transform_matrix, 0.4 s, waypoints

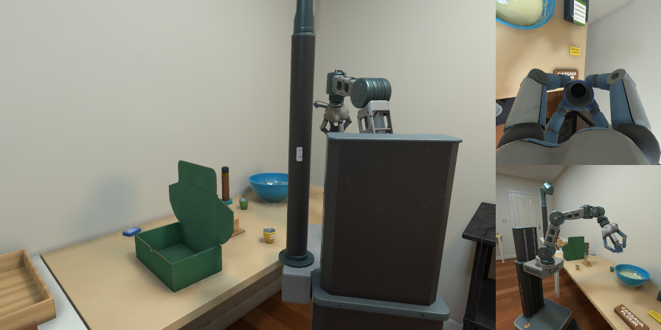R 681 13 383, 60 -7 -80, 25 -93 27, 41, tips 0 -30 156, 30 0 157, 0 30 157, -30 0 157. Base. Camera -769 150 504, 96 19 -20, 19 -98 0
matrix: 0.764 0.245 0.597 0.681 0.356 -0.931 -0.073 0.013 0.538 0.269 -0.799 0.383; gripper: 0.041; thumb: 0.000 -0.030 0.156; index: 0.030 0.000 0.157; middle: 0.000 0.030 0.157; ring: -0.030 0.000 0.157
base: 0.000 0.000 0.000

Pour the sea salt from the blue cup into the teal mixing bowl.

matrix: 0.774 -0.421 0.473 0.620 -0.405 -0.903 -0.143 -0.096 0.487 -0.081 -0.869 0.397; gripper: 0.026; thumb: 0.000 -0.024 0.154; index: 0.022 -0.001 0.154; middle: -0.002 0.020 0.153; ring: -0.019 -0.001 0.153
